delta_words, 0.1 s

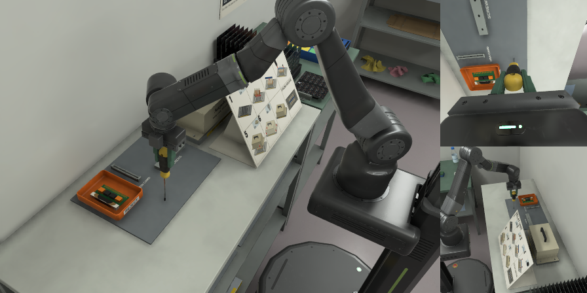R -115 761 766, -2 100 -2, 87 0 -50, 32. Base. Camera 934, 4 68 74, 100 -5 0

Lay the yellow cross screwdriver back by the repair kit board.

R right 21 down 15 away 34 tipaway 1 tipright 1 close 4 B500500500
